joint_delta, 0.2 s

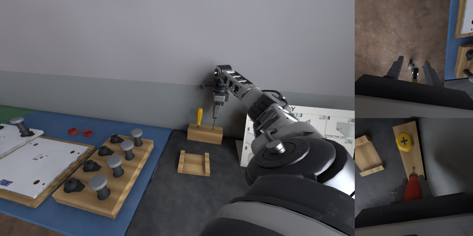R joints 44 74 -21 48 -115 98 -62, 354 -689 979, 3 -2 -100, 45 -89 3, 27. L joints 99 37 -88 63 -87 100 30, 560 282 1080, 0 0 -100, 8 -100 0, 51. Torso joints 445. Base. Head -50 31. Camera 97 -69 1341, 54 -66 -52, -77 -64 0

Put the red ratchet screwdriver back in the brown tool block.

R499500501501502499501490 B500500500 E501500
